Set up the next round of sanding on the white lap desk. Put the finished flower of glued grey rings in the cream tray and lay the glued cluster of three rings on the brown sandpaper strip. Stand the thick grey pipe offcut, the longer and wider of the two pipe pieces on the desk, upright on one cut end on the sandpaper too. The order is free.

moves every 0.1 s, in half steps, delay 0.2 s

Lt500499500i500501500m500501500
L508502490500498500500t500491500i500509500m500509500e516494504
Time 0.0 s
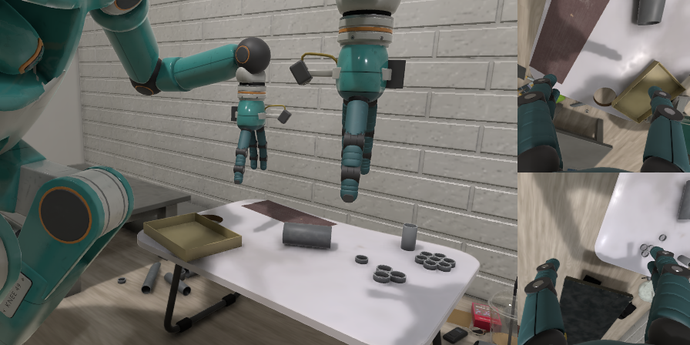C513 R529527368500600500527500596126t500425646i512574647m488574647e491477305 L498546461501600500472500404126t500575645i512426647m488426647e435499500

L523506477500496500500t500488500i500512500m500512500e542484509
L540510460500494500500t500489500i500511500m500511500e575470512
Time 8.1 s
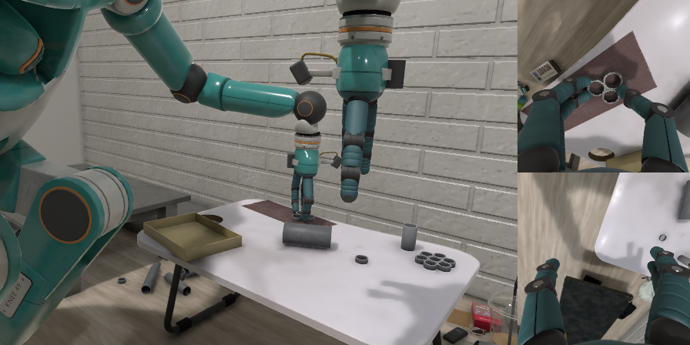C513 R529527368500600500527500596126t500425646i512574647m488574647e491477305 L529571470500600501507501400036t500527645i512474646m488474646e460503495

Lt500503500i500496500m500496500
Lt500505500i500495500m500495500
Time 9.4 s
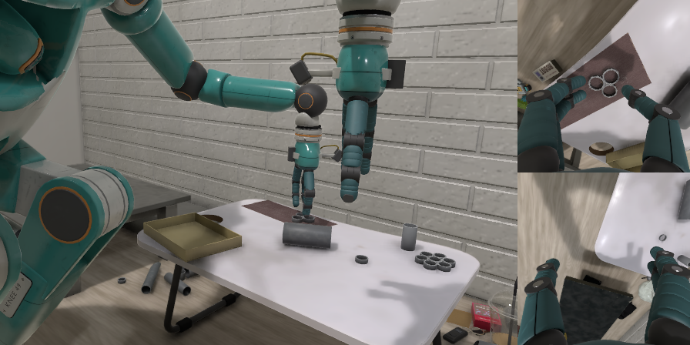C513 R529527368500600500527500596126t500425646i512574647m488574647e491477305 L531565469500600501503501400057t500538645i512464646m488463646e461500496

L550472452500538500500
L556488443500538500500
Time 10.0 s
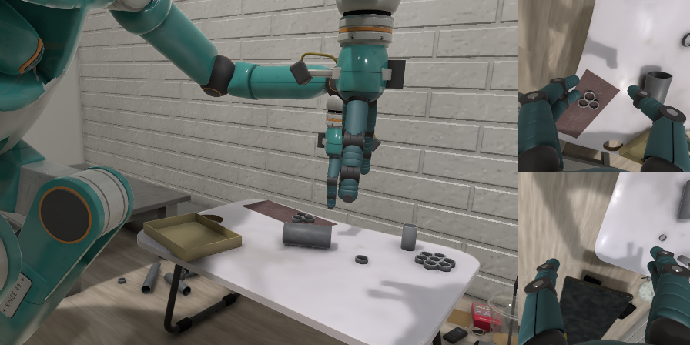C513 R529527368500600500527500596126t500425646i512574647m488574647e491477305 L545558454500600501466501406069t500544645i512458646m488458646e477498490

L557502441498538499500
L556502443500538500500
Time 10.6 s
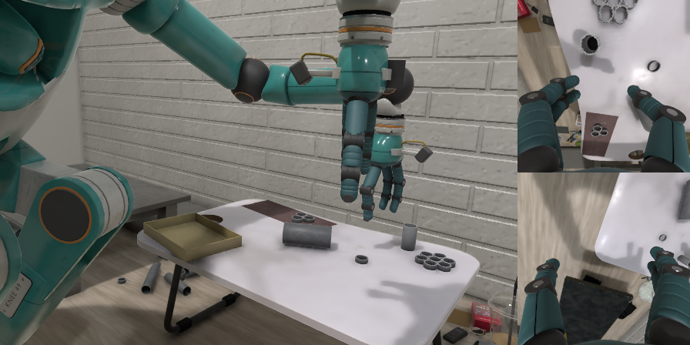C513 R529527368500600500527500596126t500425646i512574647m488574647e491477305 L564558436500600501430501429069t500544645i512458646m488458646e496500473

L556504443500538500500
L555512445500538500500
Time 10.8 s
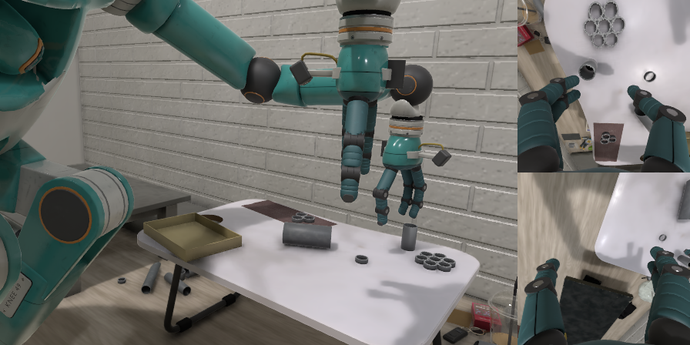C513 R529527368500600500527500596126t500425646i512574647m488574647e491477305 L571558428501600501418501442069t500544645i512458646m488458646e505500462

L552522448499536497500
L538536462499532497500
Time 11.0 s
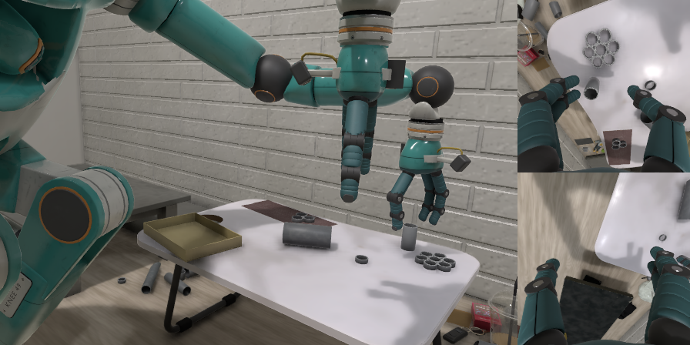C513 R529527368500600500527500596126t500425646i512574647m488574647e491477305 L577559422500600500411500454069t500544645i512458646m488458646e510498454

L523544477501524498500
L511536489501514498500
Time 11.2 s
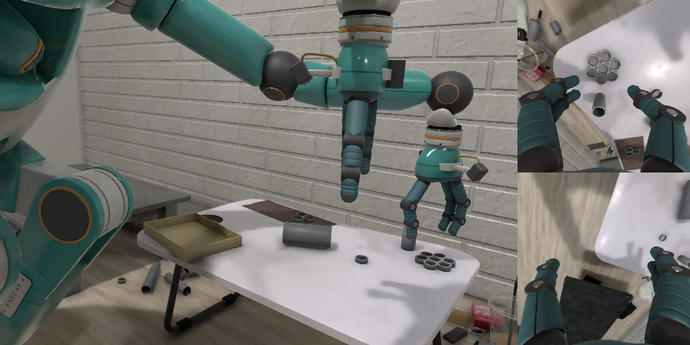C513 R529527368500600500527500596126t500425646i512574647m488574647e491477305 L582563417501600500406501466069t500544645i512458646m488458646e512498446

L506522496
hold
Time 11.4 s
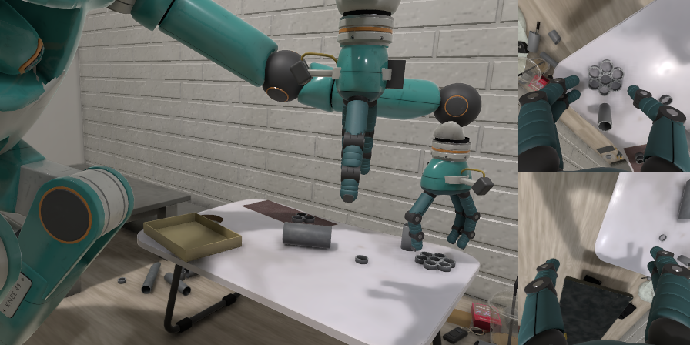C513 R529527368500600500527500596126t500425646i512574647m488574647e491477305 L583566416501600500404501470069t500544645i512458646m488458646e513498444

L499502502
hold
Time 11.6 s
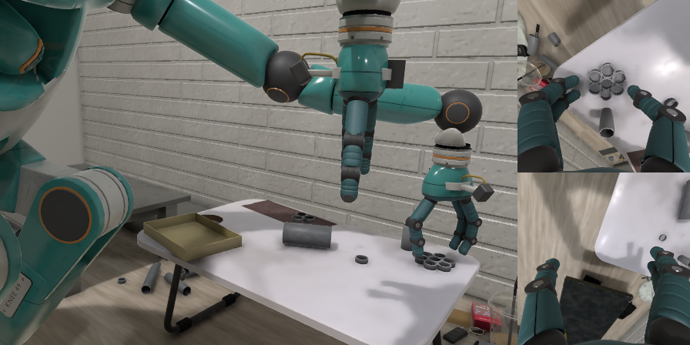C513 R529527368500600500527500596126t500425646i512574647m488574647e491477305 L583568416501600500404501472069t500544645i512458646m488458646e513498442

hold
L500500500
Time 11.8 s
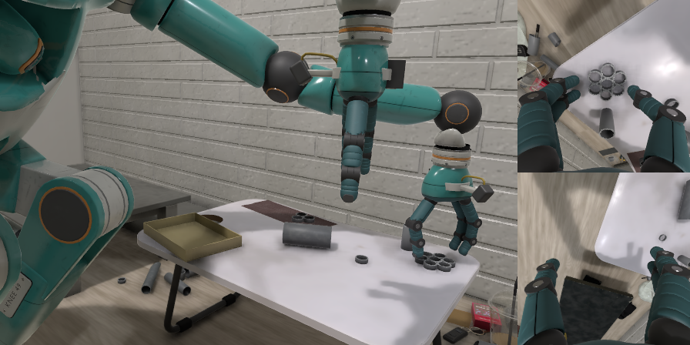C513 R529527368500600500527500596126t500425646i512574647m488574647e491477305 L583568416502600500404502472069t500544645i512458646m488458646e513498442

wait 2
L498502499499500502500
L498506499
L498510499
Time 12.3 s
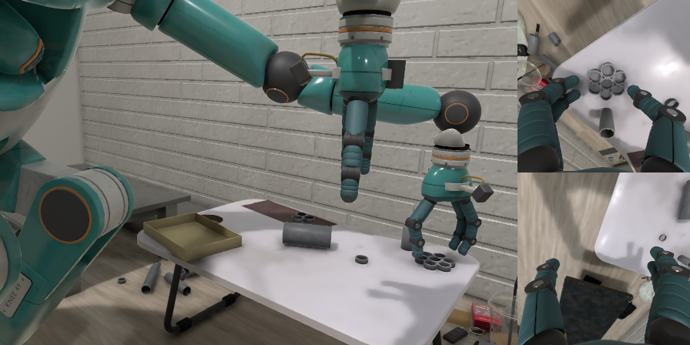C513 R529527368500600500527500596126t500425646i512574647m488574647e491477305 L583568416502600500404502471069t500544645i512458646m488458646e513498442

L498510499
L498512499
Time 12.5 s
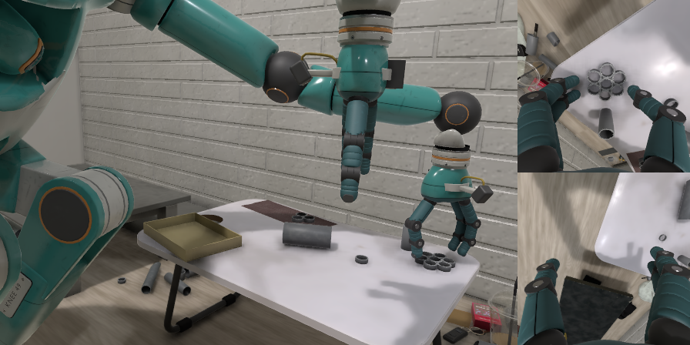C513 R529527368500600500527500596126t500425646i512574647m488574647e491477305 L583569416501600500404501471069t500544645i512458646m488458646e513498442

L499512497
L501512498
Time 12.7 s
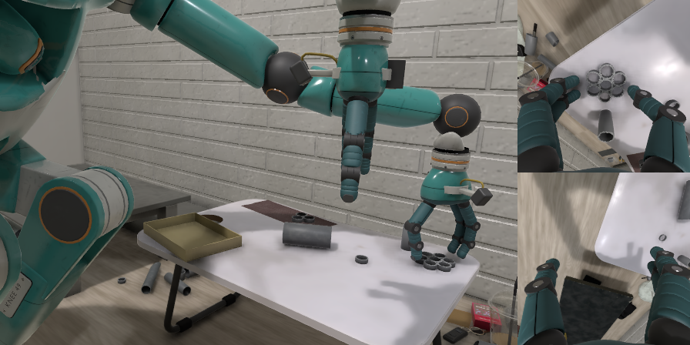C513 R529527368500600500527500596126t500425646i512574647m488574647e491477305 L583570416501600500404501471069t500544645i512458646m488458646e513499441

L500510500
L500510500
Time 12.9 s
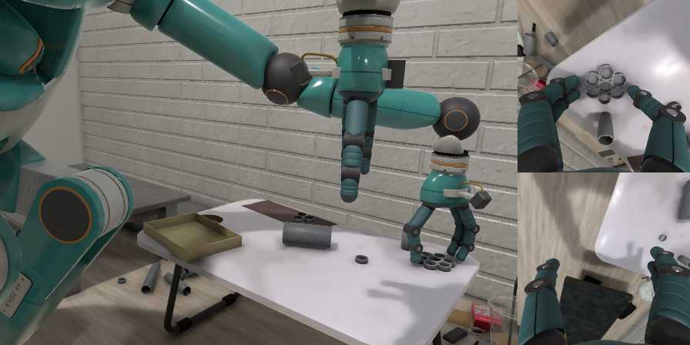C513 R529527368500600500527500596126t500425646i512574647m488574647e491477305 L583571416501600500404501471069t500544645i512458646m488458646e513499441

L500512500
L500500500i500499501
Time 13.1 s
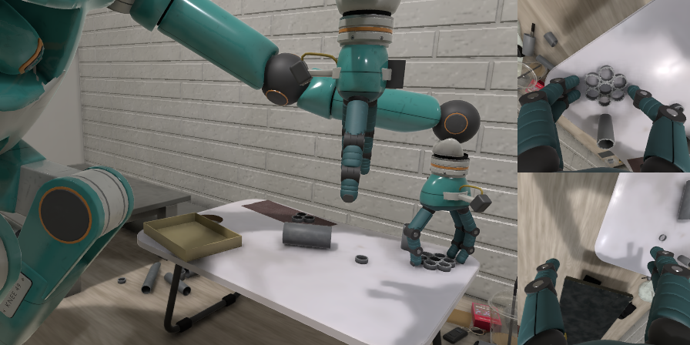C513 R529527368500600500527500596126t500425646i512574647m488574647e491477305 L583572415501600500404501471069t500544645i512458646m488458646e513499440

Lm500499501
hold
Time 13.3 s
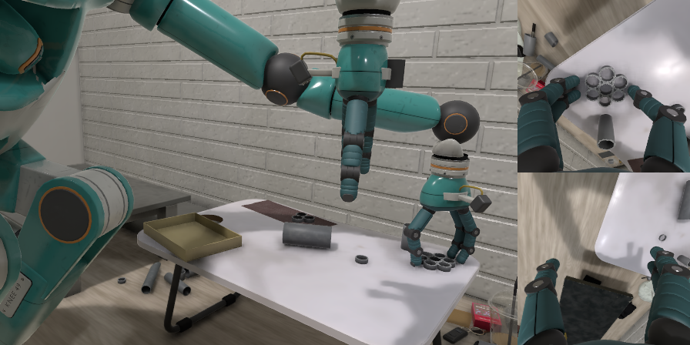C513 R529527368500600500527500596126t500425646i512574647m488574647e491477305 L583572415501600500404501471069t500544645i512458646m488458646e513499440

hold
Li500499500
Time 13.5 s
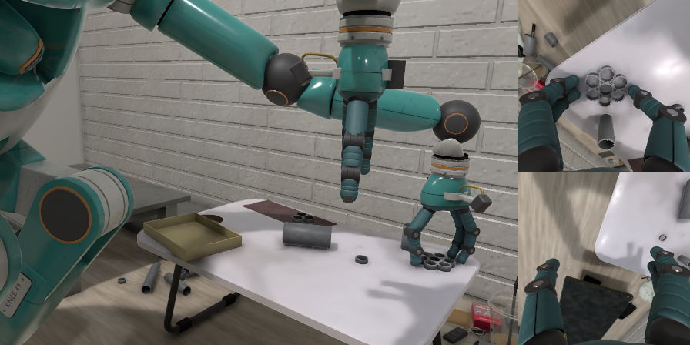C513 R529527368500600500527500596126t500425646i512574647m488574647e491477305 L583572415501600500404501471069t500544645i512458647m488457647e513499440

hold
Lt500492500i500507500m500507500
Lt500488500i500512500m500512500
Lt500488500
L497502501t500499500i500501500m500501500
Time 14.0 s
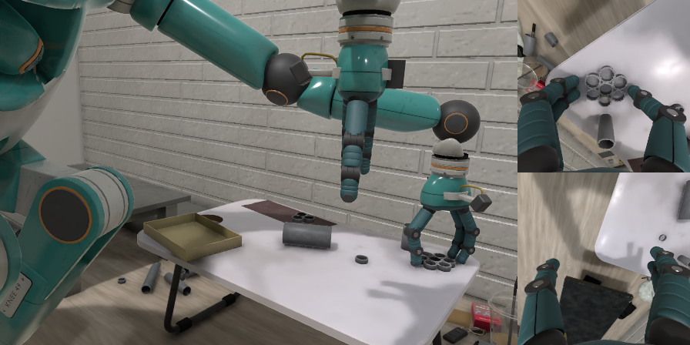C513 R529527368500600500527500596126t500425646i512574647m488574647e491477305 L583572415501600500404501471068t500543645i512458647m488458647e513499440

Lt500495499i500503499m500502499
Lt500490498i500507499m500506499
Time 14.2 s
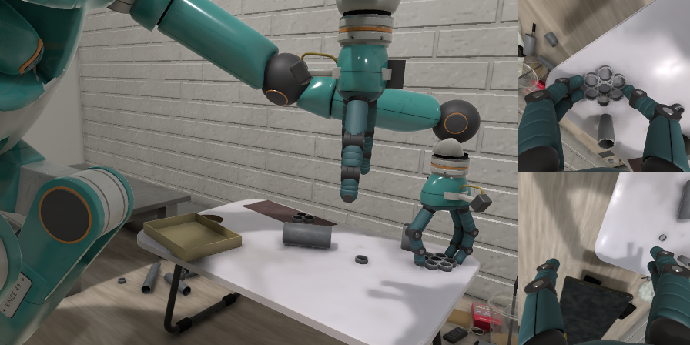C513 R529527368500600500527500596126t500425646i512574647m488574647e491477305 L583572415501600500404501471054t500536646i512465647m488465647e513499440

L500502500t500488498i500509499m500509499
Li500509499
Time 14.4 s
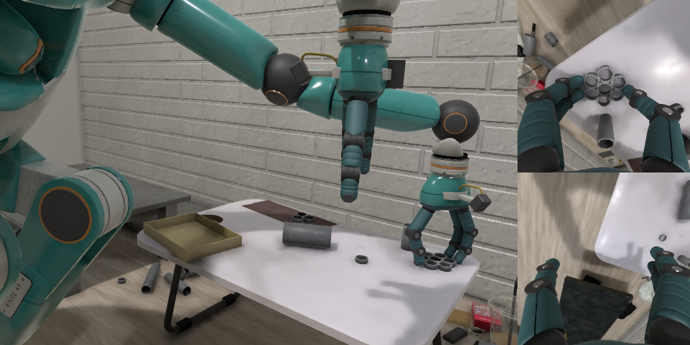C513 R529527368500600500527500596126t500425646i512574647m488574647e491477305 L583572416501600500404501471055t500536645i512464647m488464647e513500441

L500496500t500488498i500511499m500510499
L498488499i500511498
L500474500
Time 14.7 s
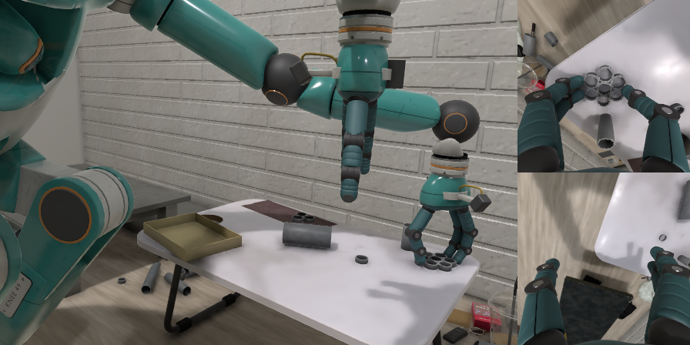C513 R529527368500600500527500596126t500425646i512574647m488574647e491477305 L583572416501600500404501471052t500534645i512465647m488465647e513499441

L500460500
L500460500
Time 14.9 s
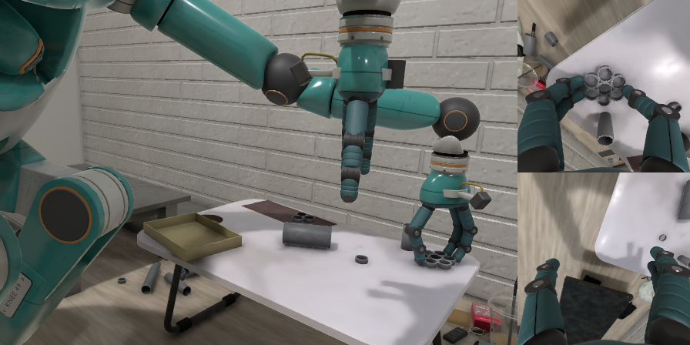C513 R529527368500600500527500596126t500425646i512574647m488574647e491477305 L583569416501600500404501471052t500535645i512466646m488465647e513499442

L500478500
hold
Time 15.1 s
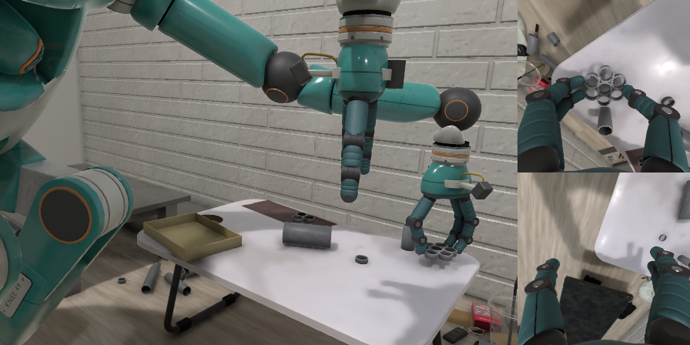C513 R529527368500600500527500596126t500425646i512574647m488574647e491477305 L583565416501600500404501471052t500535645i512466646m488466647e513498444

hold
L497480501502502501500
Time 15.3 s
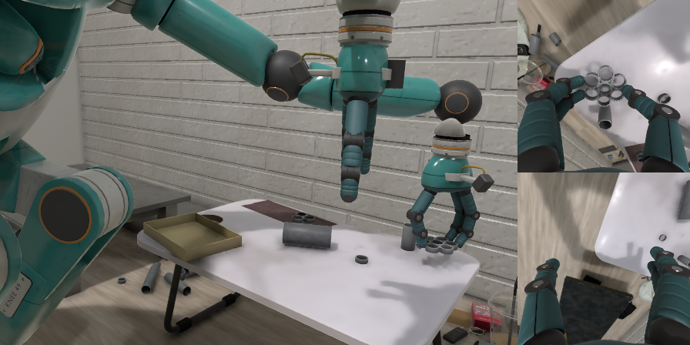C513 R529527368500600500527500596126t500425646i512574647m488574647e491477305 L583564416501600500404501471052t500535645i512466646m488466647e513498444

L488460502502508501500
L472444506500514500500
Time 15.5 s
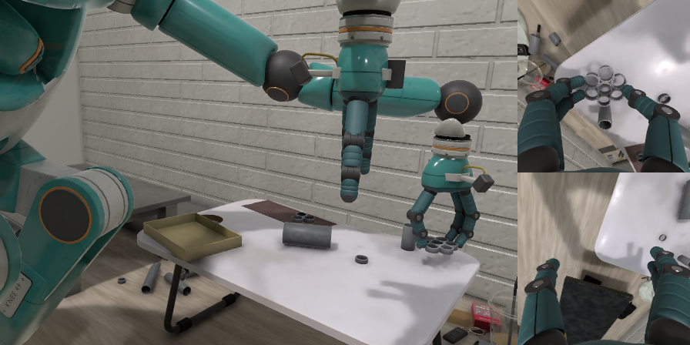C513 R529527368500600500527500596126t500425646i512574647m488574647e491477305 L582564416501600500404501471052t500535645i512466646m488466647e513498444

L451442508499520502500
L426454512499524502500
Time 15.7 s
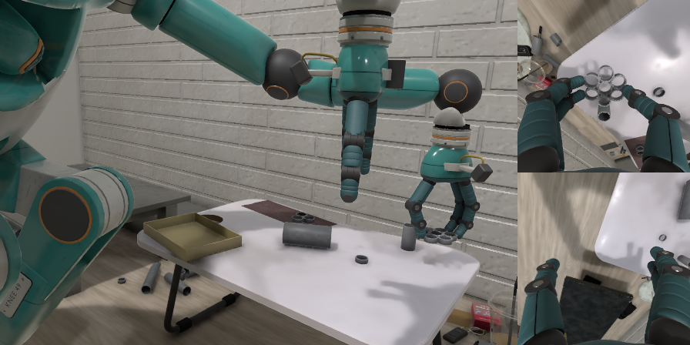C513 R529527368500600500527500596126t500425646i512574647m488574647e491477305 L580557416501600501403501477052t500535645i512466646m488466647e512497449

L402474516499526502500
L391492517499526502500e446504588
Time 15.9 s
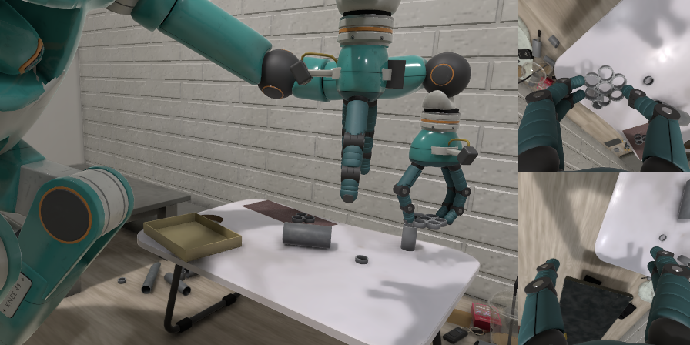C513 R529527368500600500527500596126t500425646i512574647m488574647e491477305 L572551417501600500401501485052t500535645i512466646m488466647e509497457

L391504517499526502500
L390508519498526504500
